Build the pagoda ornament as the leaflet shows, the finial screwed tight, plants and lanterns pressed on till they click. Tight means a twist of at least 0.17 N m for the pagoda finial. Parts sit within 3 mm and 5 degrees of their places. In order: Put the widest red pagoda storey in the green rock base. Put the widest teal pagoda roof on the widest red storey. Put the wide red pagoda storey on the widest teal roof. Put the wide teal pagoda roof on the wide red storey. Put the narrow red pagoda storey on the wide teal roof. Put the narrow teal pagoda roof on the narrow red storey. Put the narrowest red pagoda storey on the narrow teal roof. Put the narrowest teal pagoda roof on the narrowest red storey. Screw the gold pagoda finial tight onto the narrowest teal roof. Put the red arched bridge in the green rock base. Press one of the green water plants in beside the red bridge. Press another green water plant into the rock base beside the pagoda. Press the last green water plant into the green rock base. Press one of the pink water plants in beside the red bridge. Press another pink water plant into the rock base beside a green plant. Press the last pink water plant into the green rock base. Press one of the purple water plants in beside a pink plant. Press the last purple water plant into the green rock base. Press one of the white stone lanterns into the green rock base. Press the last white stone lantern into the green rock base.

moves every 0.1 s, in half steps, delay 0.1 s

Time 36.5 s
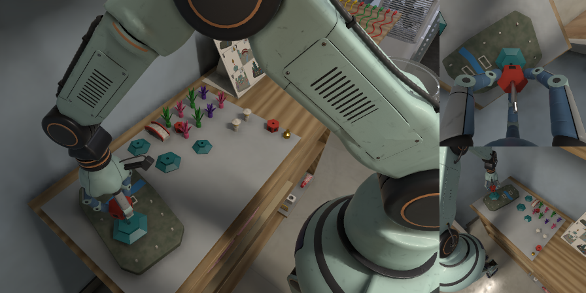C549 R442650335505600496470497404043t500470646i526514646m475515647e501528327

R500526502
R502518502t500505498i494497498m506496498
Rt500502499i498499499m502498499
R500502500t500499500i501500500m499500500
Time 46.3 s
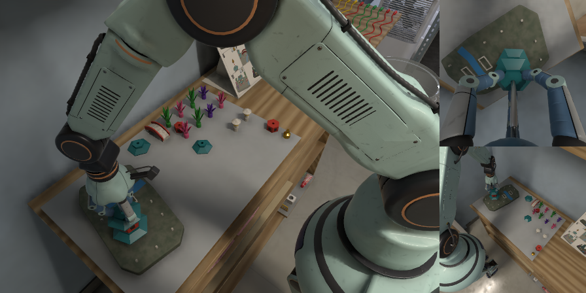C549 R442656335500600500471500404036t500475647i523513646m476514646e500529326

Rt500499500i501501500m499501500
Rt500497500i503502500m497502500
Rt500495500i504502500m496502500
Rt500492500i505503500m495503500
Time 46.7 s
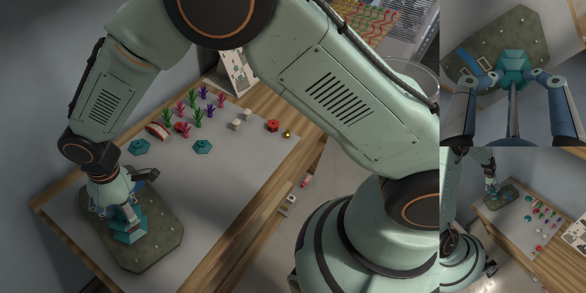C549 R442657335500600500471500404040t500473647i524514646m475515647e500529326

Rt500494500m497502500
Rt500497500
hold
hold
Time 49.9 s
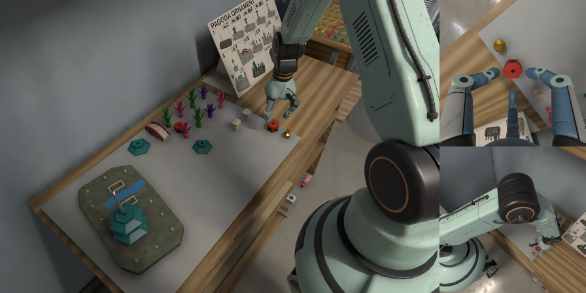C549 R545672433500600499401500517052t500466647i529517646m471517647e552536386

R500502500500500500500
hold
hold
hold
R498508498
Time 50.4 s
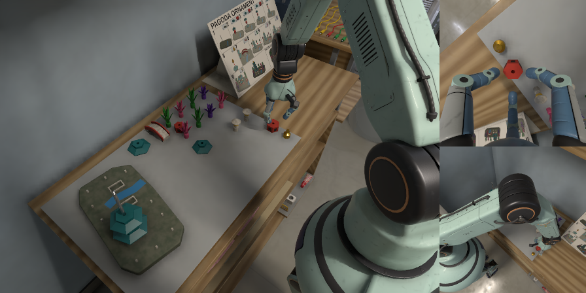C549 R545672433500600499401500517052t500466647i529517646m471517647e552537386

R498518498
R500530500
R500536502
R500536500
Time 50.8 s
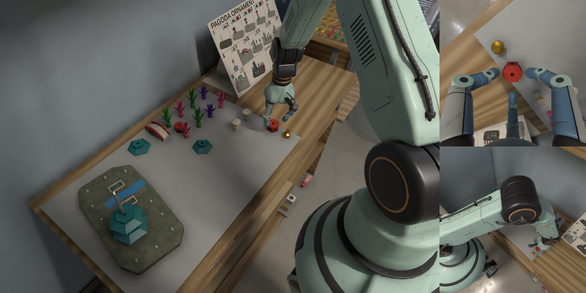C549 R545676433500600499401500517052t500466647i529517646m471517647e552539388

R500526498
R500514498
R500508500
hold
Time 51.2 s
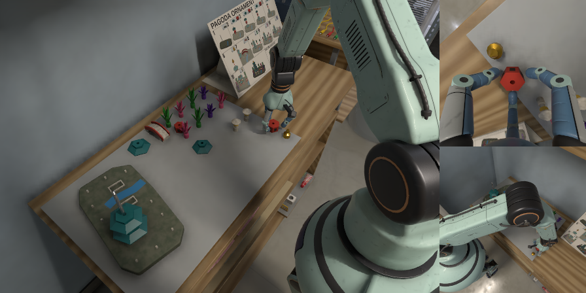C549 R545682433500600499401500517052t500466647i529517646m471517647e551544390

hold
Rt500505500i496498500m504497500
hold
Rt500505500i496498500m504497500
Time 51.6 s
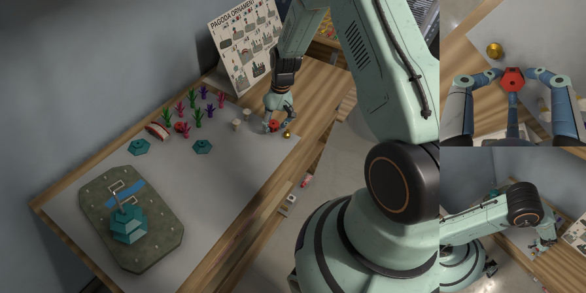C549 R545682433500600499401500517048t500469647i527516646m472516647e551544391

Rt500505500i496497500m504498500
Rt500505500m504498500
Rt500505500i496498500m504498500
Rt500500499i496498500m500500499
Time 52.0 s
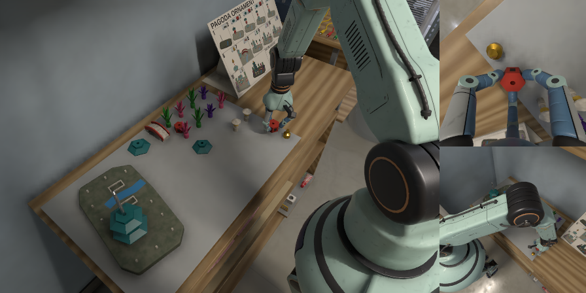C549 R545682433500600500401500517037t500474647i523514647m476514647e551544391

Rt500503499i498499500m503498499
Rt500508497i492495497m510494496
Rt500511496i489493495m514492495
hold
R500496500t500509497i490494496m511493496
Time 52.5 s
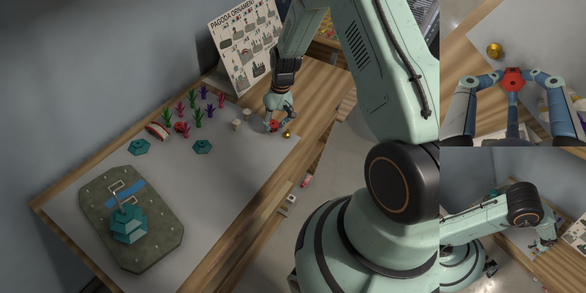C549 R545682433500600499401500517035t500475646i522513647m477513646e551544391

R498474498500498500500t500508497i491495496m509494496
R493448493500494500500t500507498i492496497m508494497
R476426479500488500500t500506498i493496497m507495497
R458418461500482500500i494496497
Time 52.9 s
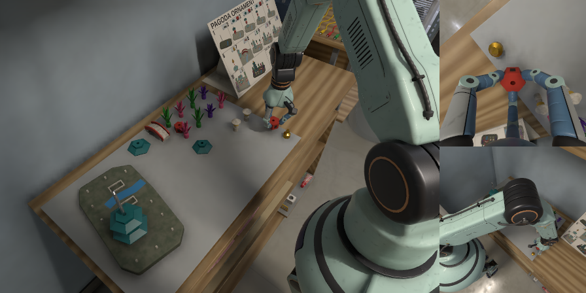C549 R544675431500600500401500514035t500475647i522513646m477513647e551536385

R442420443500478500500
R431430434500474500500t500507498i493496497m508495497
R425438429498470500500i492496497
R422444425498468500500m509494497
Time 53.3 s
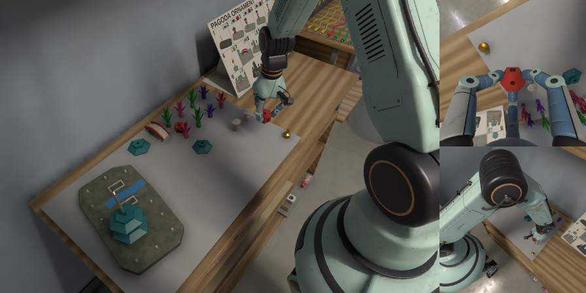C549 R532660421500600501400500499036t500475647i522513646m477513647e546524374

R420450425498466500500
R418454423498464500500
R418456421498462500500
R416458420498462502500
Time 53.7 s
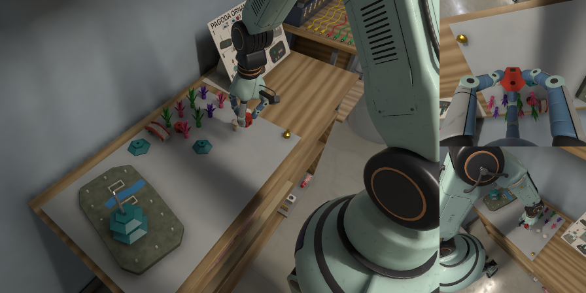C549 R513647402501600500405501469035t500475647i522513646m477513647e538513356

R416462420498462502500
R416466420500460502500
R414466418500460500500
R414466418498460500500
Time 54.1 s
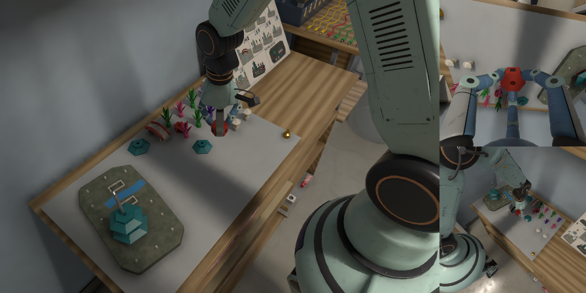C549 R497639387500600501416501446035t500475647i522513646m477513647e535509346

R416468418498462502500
R412470418498462502500
R414474420498464500500
R412474418498464500500
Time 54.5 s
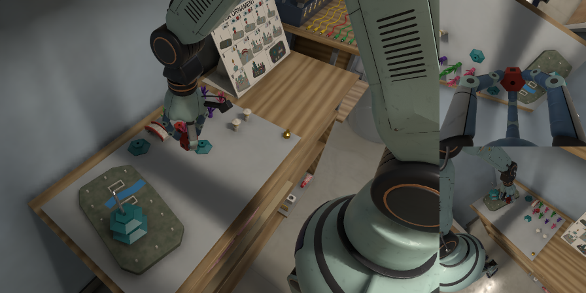C549 R478632369500600501435501424035t500475647i522513646m477513647e530508336

R413476416498468502500
R414478418498472502500
R416482420498474502500
R420486425498476502500
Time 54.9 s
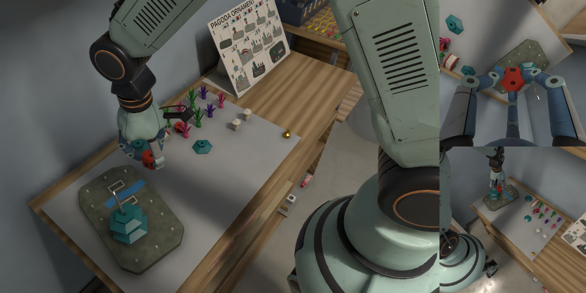C549 R459627350501600501456501410035t500475647i522513646m477513647e523510329

R435492437500482500500
R451498452500488500500
R473504473t500506498i494496498m507495497
R487510489498498502500t500505498i495497498m506495497
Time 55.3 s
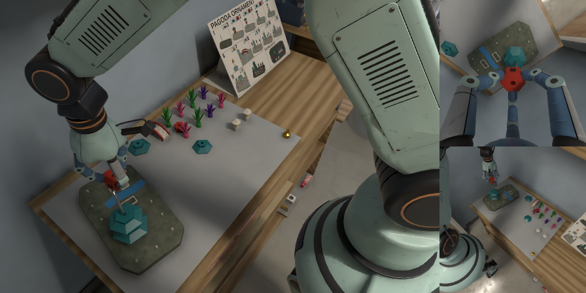C549 R444625337501600501470501405035t500475647i522513646m477513647e515514324

R494508497
hold
R500502500
hold
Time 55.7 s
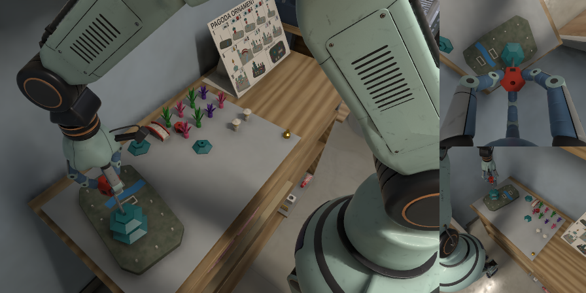C549 R442626335500600500470500404036t500475647i522513646m477513647e513515323

hold
hold
R500502500
R502506500502498502500
R502508500
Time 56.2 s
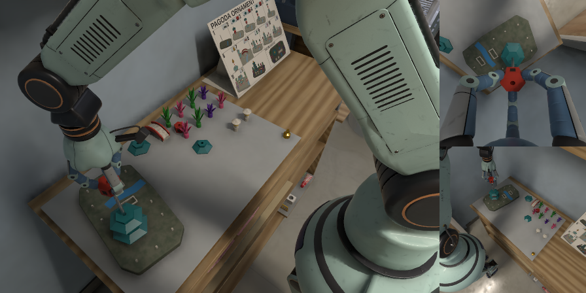C549 R442627335500600500471500404036t500475647i522513646m477513647e514515323

R500510500
R500512500
R500514500
R500518500
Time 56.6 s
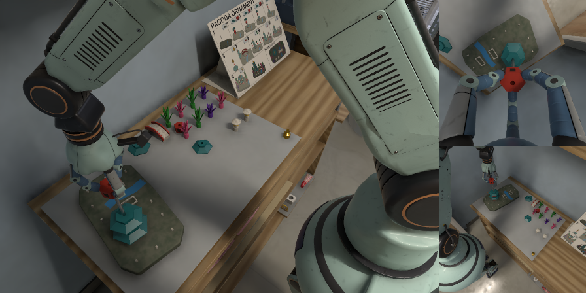C549 R443629335499600501471500404036t500475647i522513646m477513647e513516323

R500524500
R500534500
R500546502
R500556502
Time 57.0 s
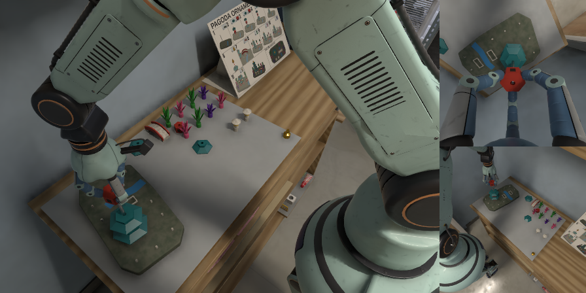C549 R443636335499600501471500404036t500475647i522513646m477513647e510518324

R500560500
R500558500t500506498i494496498m508495497
R500548500t500507498m509495497
R502538500t500506498m508495497
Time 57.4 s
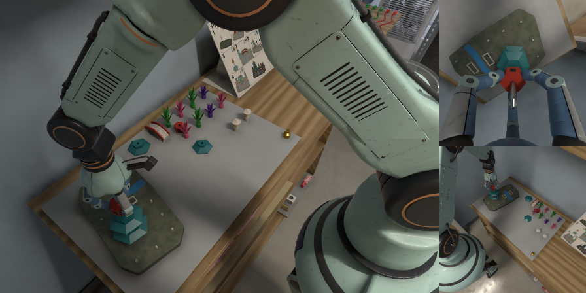C549 R442649335500600501471500404036t500475647i522513646m477513647e504524325

R502526500t500505498i495497498m506496497
R500516500m506495498
R500508500t500504499i496497499m505497499
R500504500t500501500i499499500m502499500
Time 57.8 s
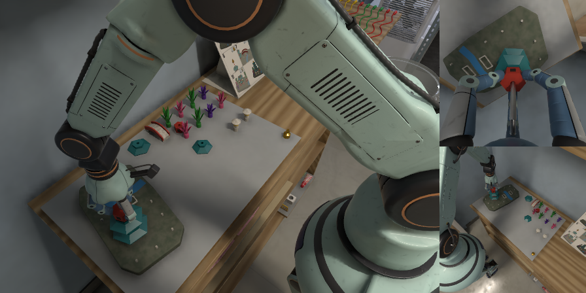C549 R442654335499600501471500404036t500475647i522513646m477514647e501527326

Rt500499500i501501500m499500500
Rt500497500i503502500m497501500
Rt500495500i504502500m496502500
Rt500492500i506503500m494503500
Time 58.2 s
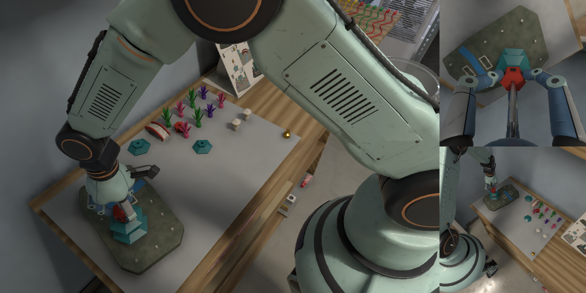C549 R442654335499600501471500404042t500472647i525515647m474515647e501527326

Rt500494500i504502500m497502500
hold
hold
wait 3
R500480504500502500500
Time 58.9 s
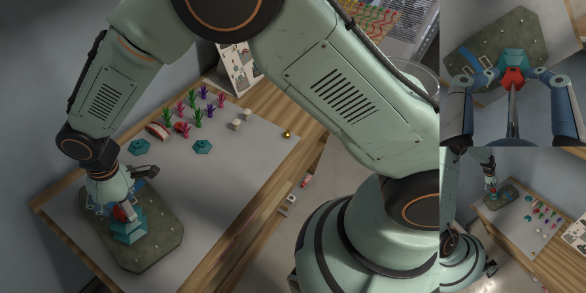C549 R443654335499600501471500404052t500466647i529517647m471517647e501527326

R498460514t500502500i499500500m502499500
R494460540500504500500t500505499i495497499m506496498
R490474569500508500500t500504500i497498500m503498500
R486490595502512500500t500504499i496497499m505497499
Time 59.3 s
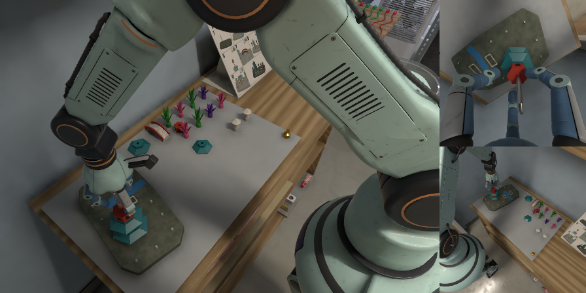C549 R442647341499600501468500405045t500469647i527516646m474515646e504525329

R484502611502516500500t500501500i500500501m499501500
R483512617504518500500i501500500m499501500
R483518617504518502500t500499500
R483524615504520502500
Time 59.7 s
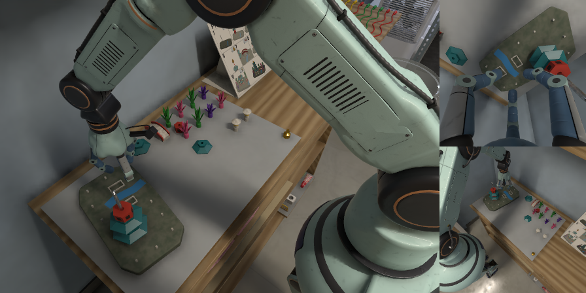C549 R439648362499600502459501409043t500471646i526515647m475515646e503530338

R484530613504520502500
R483536615504520502500
R484540611504520502500
R484548609504518502500
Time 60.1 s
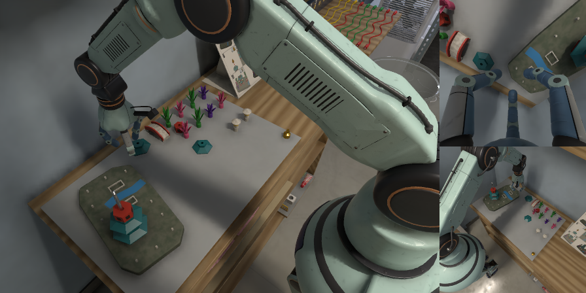C549 R435654387499600503446502416044t500470646i526515646m474515646e500543351

R485552597504514502500
R490558577504512502500
R492556551504508502500
R495542524
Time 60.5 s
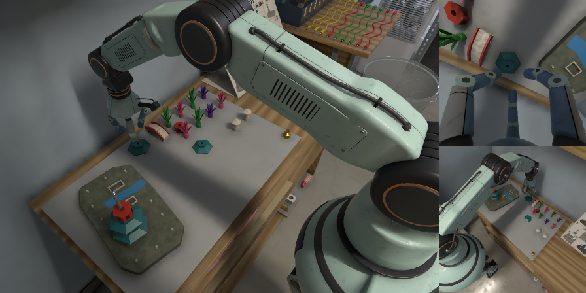C549 R432665409498600505436503423044t500470646i526515646m474515646e497562362

R497528506
R500514500
R500506500
hold
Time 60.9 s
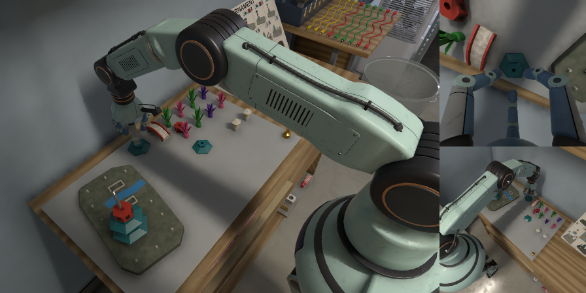C549 R432672412498600506435503424044t500470646i526515646m474515646e496569364

hold
hold
R498510500500502500500
R498520500
R500532500
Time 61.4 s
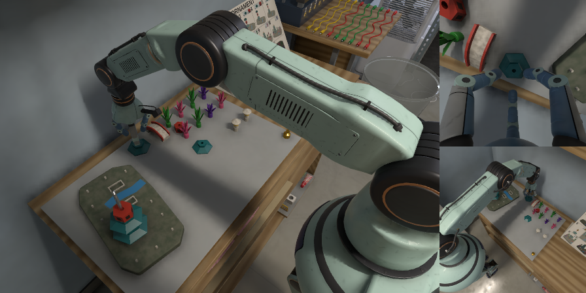C549 R431674412498600506434503425044t500470646i526515646m474515646e496571364

R500538500
R500534500
R502528500
R500516500
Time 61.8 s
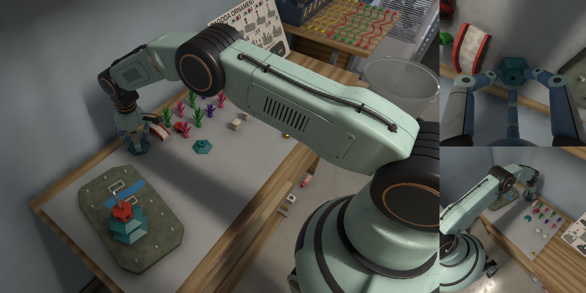C549 R432681412498600506434503425044t500470646i526515646m474515646e495575364

R500508500
hold
hold
R500500500t500504500i496498500m504498500
hold
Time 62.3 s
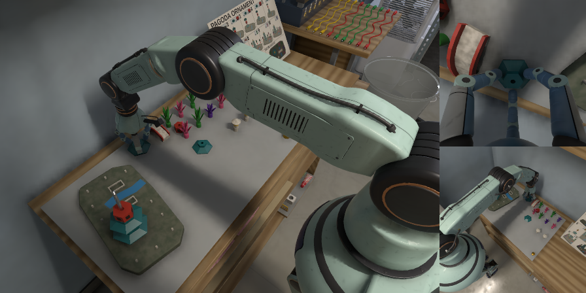C549 R432682412498600506434503425044t500470646i526515646m474515646e495577364

Rt500504500i496498500m504497500
Rt500504500i496498500m504497500
Rt500504500i496498500m504497500
Rt500504500i496498500m504498500
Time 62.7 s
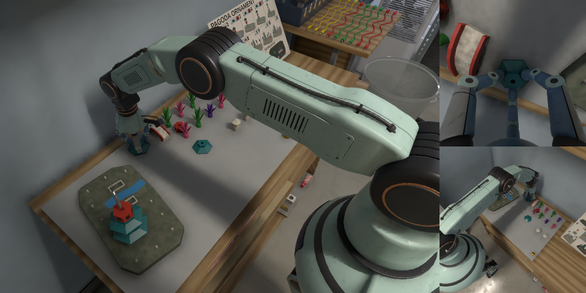C549 R432682412498600506434503425033t500476646i521512646m479512647e495577364

Rt500504500i500501500m500501500
Rt500502499i496498498m505497498
Rt500507497i489494495m511493495
Rt500511495i484490492m517490491
Rt500512495i484491492m517490491
hold
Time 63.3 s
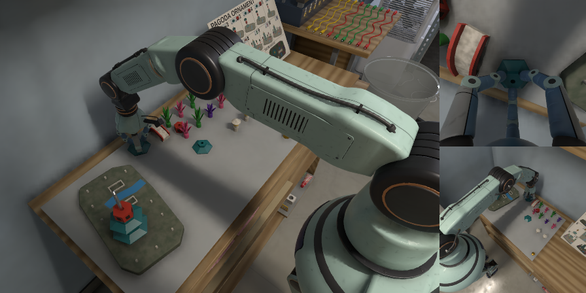C549 R432683412498600506434503425028t500478646i519511646m481511646e495577364

Rm516491492
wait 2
R500476496t500510496i487493494m514493494
R501448488500498500500t500508496i488494495m512494494
R503428468500494498500t500507497i490495496m511494495
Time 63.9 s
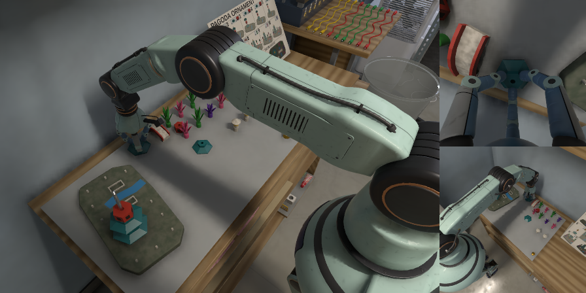C549 R432681411498600506434503425028t500478646i519511646m481511646e495575364

R508422445500492498500m510494496
R510418427500490500500t500506497i491495496m509495496
R513418419500486500500
R514420413498484498500t500506498i492496497m509495496
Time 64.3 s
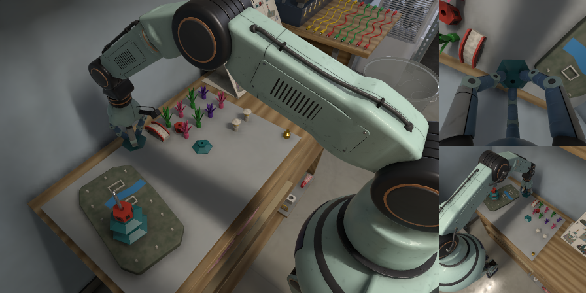C549 R433664401497600507439504421028t500478646i520511646m481511646e497555358

R512424409498484498500
R512428407498484498500m508495496
R515428403498482498500t500506498
R515430401498482500500
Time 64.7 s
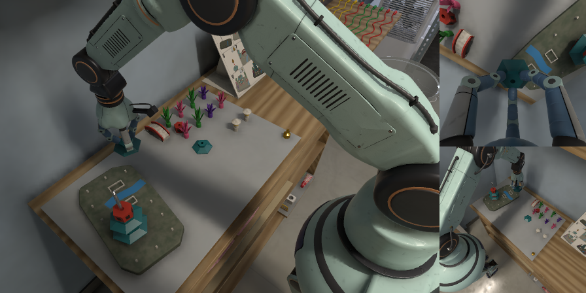C549 R436647381497600507449504414029t500478646i520511646m481511646e502535346

R513434399498482500500m508496497
R513436397498484498500
R515440397498486498500
R515450399498486500500
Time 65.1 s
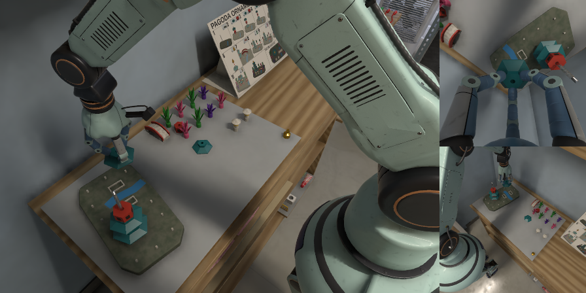C549 R439632359496600506461504408029t500478646i520511646m481511646e510521333

R514462407498488500500
R511478421498492498500
R506498442498496498500
R503512468
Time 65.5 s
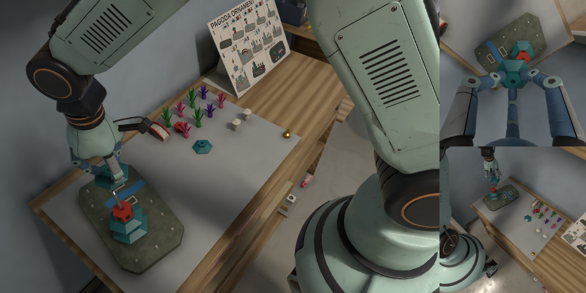C549 R442624339495600506469504405029t500478646i520511646m481511646e516513323

R501516490500498500500
R500512498
R500506498
R500502500498500500500
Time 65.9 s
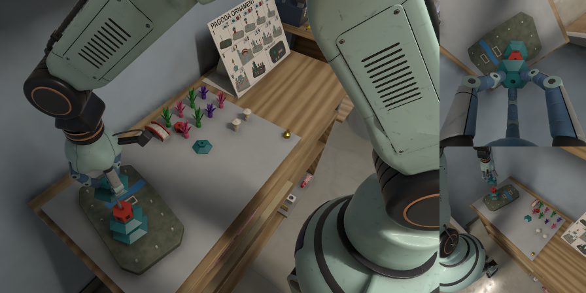C549 R442626335495600506470504405029t500478646i520511646m481511647e516513322

R500500500
hold
hold
R498502500
R498506500498500500500
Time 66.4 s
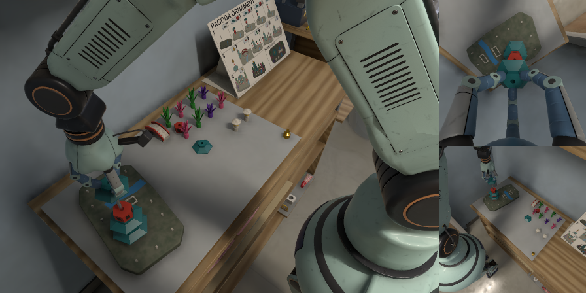C549 R442627335495600505470503405029t500478646i520511646m481511647e515513322

R498508500
R500510500
R500512500
R500514500
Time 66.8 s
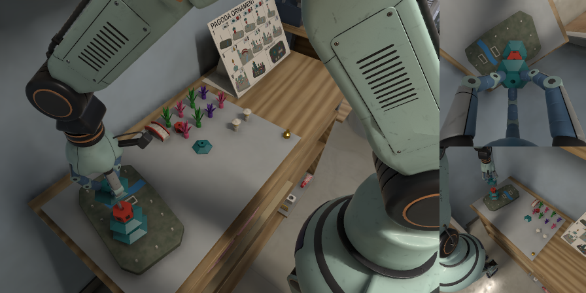C549 R442628335495600504470502405029t500478646i520511646m481511647e514514322

R500518500
R500526500
R500538500
R500548500
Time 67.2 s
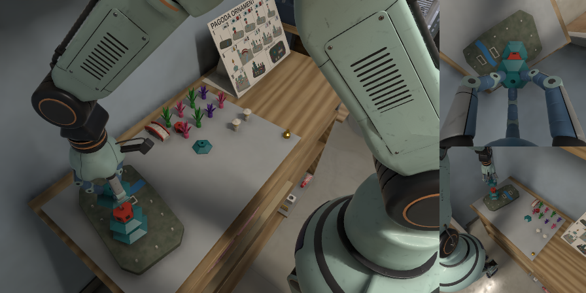C549 R442634335496600504470502405029t500478646i520511646m481511647e511517323

R500550500
R500546502
R502540500
R502530500
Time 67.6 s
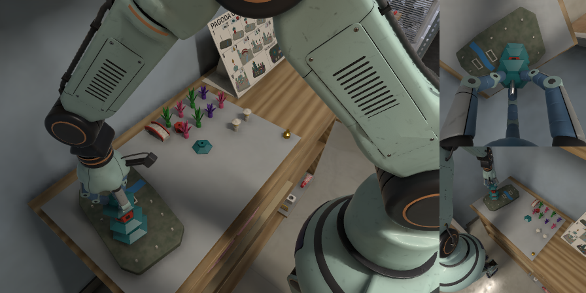C549 R442644335496600504470502405029t500478646i520511646m481511647e506522324

R500518500
R500508500t500504499i494497498m506496498
R500504500t500501499i498499499m502499499
Rt500499500i501501500m499501500
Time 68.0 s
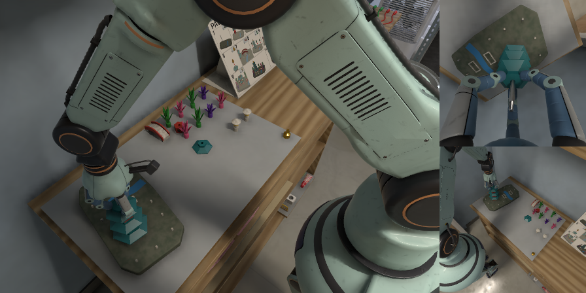C549 R442648335495600504470502405029t500478646i520511646m480511647e505523324

Rt500497500i503502500m497502500
Rt500495500i504502500m496502500
Rt500494500i505503500m495503500
hold
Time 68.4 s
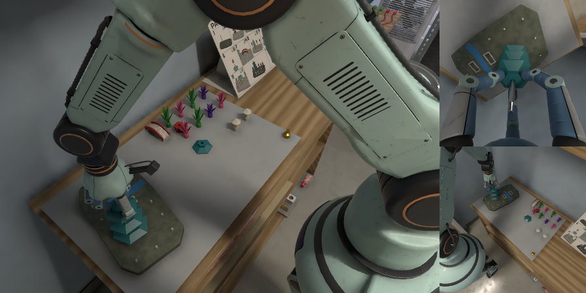C549 R442648335495600504470502405035t500474646i522513646m478513647e505523324

hold
hold
hold
R501480506
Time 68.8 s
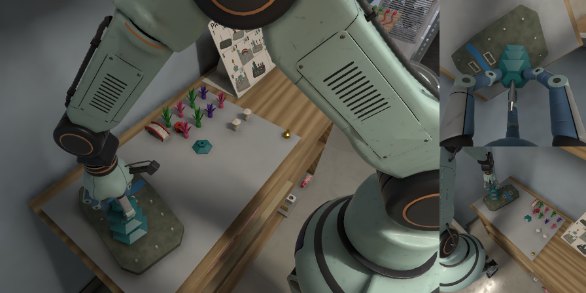C549 R442648335495600504470502405044t500470646i526515647m474515647e505523324

R504460517500498500500i499500500m502499499
R511460545500494500500m501500500
R520472577500488498500
R525484603500484498500
